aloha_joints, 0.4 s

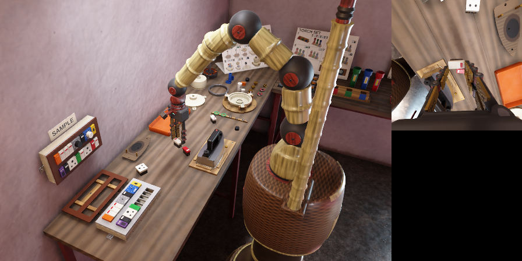R joints 4 12 35 96 -1 36 108, 558 -39 151, 1 -1 -100, 93 -37 1, 43. Torso joints 264. Base. Camera -47 1026 1122, 35 -72 -61, -90 -44 0
[0.071, 0.213, 0.613, 1.668, -0.017, 0.634, 1.894, 0.32, 0.264, 0.000, 0.000, 0.000]

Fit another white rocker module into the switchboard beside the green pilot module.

[-0.168, 0.252, 0.615, 1.636, -0.009, 0.627, 1.981, 0.25, 0.265, 0.000, 0.000, 0.000]
